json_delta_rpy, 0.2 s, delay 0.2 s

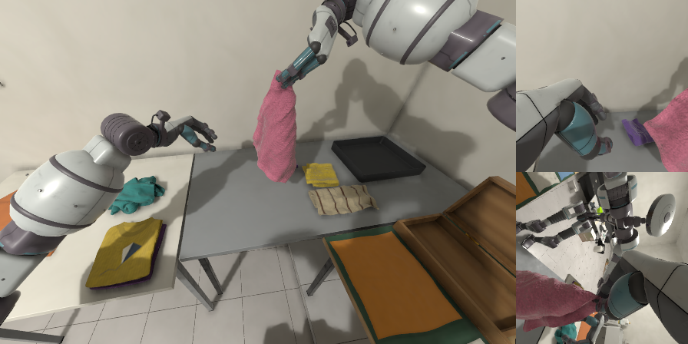R 706 -176 1284, 18 68 -71, -97 26 0, 0, tips 19 48 153, 29 60 154, 7 61 153. L 768 59 1075, 10 -71 -70, -99 0 -14, 36, tips 21 -30 153, 30 -86 155, 6 -87 154. Base. Head -10 42. Camera 214 -15 1412, 73 -13 -67, -17 -98 0

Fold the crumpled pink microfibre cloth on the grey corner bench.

{}
